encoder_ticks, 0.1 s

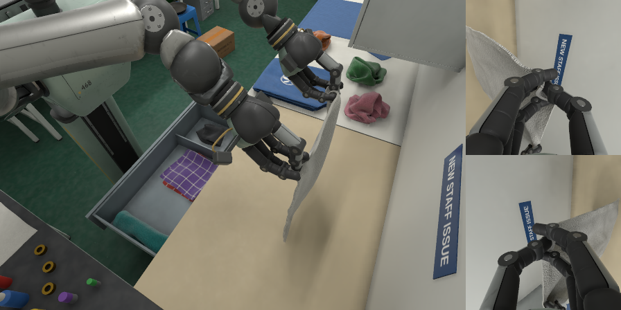R joints 128 16 -116 75 -57 -6 -29, 799 -104 1227, 80 0 -60, -60 3 -80, 0, tips 0 4 139, 23 -6 141, 0 19 150, -23 -4 141. L joints 132 16 -123 76 -52 -2 -26, 798 110 1225, 79 -1 -61, 61 2 79, 0, tips 0 5 144, 23 10 141, 0 -11 149, -23 10 141. Torso joints 696. Base. Camera 832 -359 1592, -32 49 -81, 87 49 -4
3505,2235,727,2900,1401,1974,1723,0,0,4,139,23,-6,141,0,19,150,-23,-4,141,3546,2225,649,2917,1454,2024,1753,0,0,5,144,23,10,141,0,-11,149,-23,10,141,696,0,0,2048

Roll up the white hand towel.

3487,2220,720,2858,1419,1978,1702,0,0,14,132,23,-6,141,0,-5,141,-23,-4,141,3527,2213,643,2881,1473,2020,1737,0,0,-16,130,23,11,140,0,11,140,-23,11,140,696,0,0,2048
